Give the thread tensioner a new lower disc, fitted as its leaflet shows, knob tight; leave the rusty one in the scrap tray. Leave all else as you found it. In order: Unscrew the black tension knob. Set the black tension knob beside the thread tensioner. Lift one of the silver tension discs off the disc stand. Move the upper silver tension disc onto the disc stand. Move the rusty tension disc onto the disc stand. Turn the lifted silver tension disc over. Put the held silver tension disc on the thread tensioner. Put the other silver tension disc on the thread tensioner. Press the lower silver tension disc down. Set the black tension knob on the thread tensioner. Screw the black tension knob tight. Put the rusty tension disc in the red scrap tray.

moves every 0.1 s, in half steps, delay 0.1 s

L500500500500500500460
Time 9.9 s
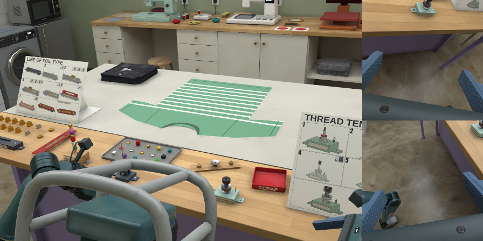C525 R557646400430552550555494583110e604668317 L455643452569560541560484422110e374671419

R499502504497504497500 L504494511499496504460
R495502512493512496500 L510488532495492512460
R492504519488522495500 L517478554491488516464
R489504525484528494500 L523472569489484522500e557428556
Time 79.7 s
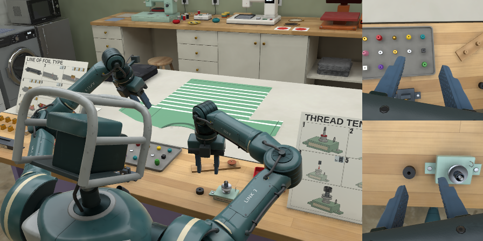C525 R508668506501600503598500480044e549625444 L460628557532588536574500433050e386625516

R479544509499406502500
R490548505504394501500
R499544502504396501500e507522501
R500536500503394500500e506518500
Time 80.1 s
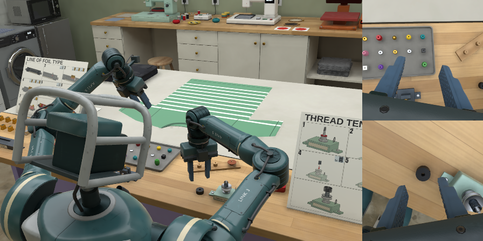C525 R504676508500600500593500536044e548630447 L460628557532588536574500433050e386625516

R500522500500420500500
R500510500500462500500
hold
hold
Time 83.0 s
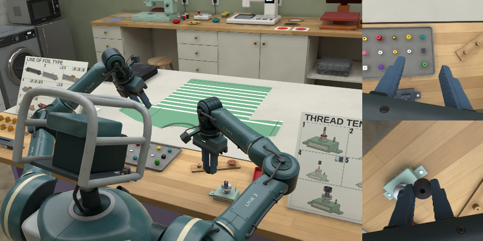C525 R516666503499600500424499564023e555630440 L460628557532588536574500433050e386625516

R552502479503386500500e528498466
R537510484501386498500e520512480
R525516489501394498500e514516486
R512520495500430500500
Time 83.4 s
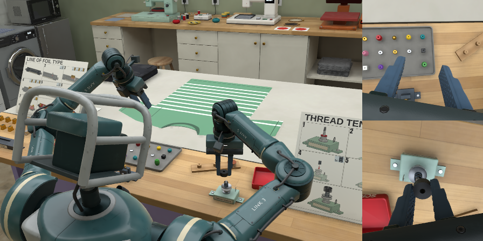C525 R525667500500600500401500490023e559631435 L460628557532588536574500433050e385625516

R505520497
R503514500500496500500
hold
hold
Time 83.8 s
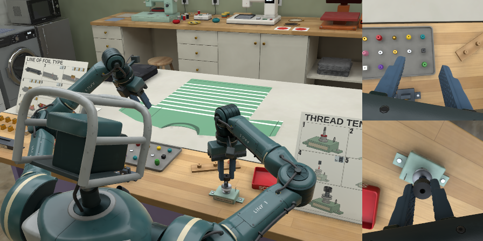C525 R526670499500600500402500478023e560633434 L460628557532588536574500433050e386625516

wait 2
R497504500
R497506500
R500506500
R500504500
R500504500
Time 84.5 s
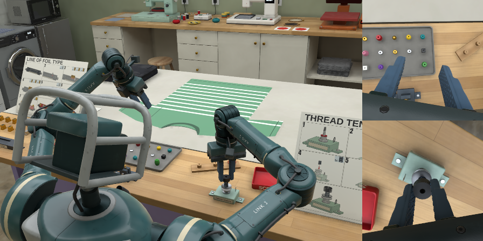C525 R526671500500600500402500478023e560633434 L460628557532588536574500433050e386625516

R500506500
hold
R500504500
R500500500
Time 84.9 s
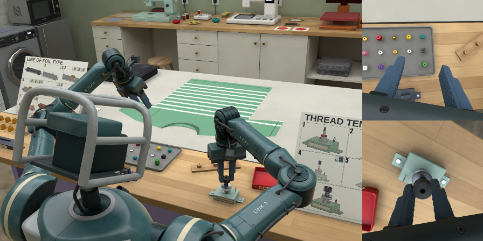C525 R526672500500600500402500478023e560634434 L460628557532588536574500433050e386625516

hold
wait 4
R498500499499546502500
R498502499499592502500
R498502499497612500500
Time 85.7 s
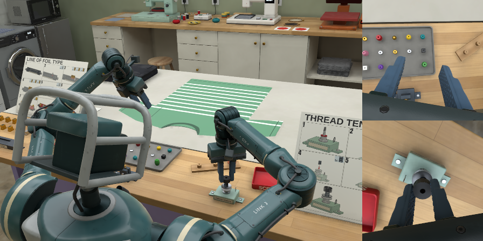C525 R526672500500600500401500490023e560634434 L460628557532588536574500433050e386625516

R498502499497614500500
R498502499496614502500
R498502499496616502500
R498502499496616502500e497486500
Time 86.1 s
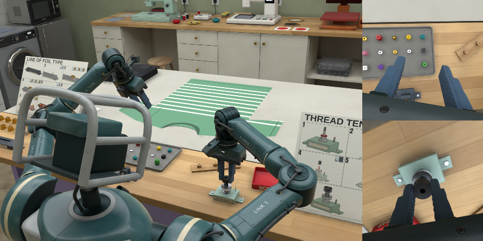C525 R526672500500600501424499565023e561633434 L460628557532588536574500433050e386625516

R498502499497616500500
R498502499496616499500
R498502499494616500500
R498502499494616500500
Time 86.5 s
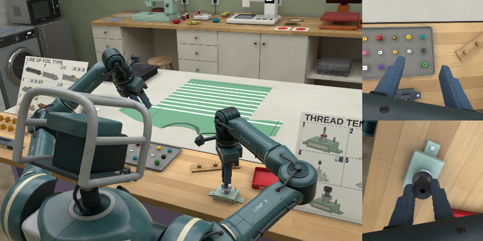C525 R526672500500600501498499600023e560630433 L460628557532588536574500433050e386625516

R498502499496616499500
R498502499496614499500e497484497
R500502500496614502500
R500502500496618502500
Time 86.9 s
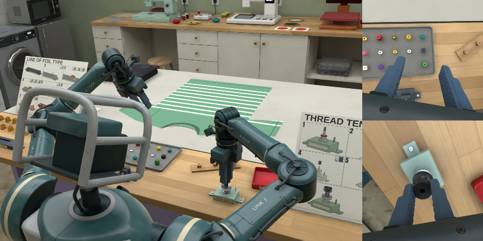C525 R526672500500600501579499562023e560627432 L460628557532588536574500433050e386625516

R500502500496616502500
R500502500496616502500
R500500500496616502500
R500500500496616502500e493480499
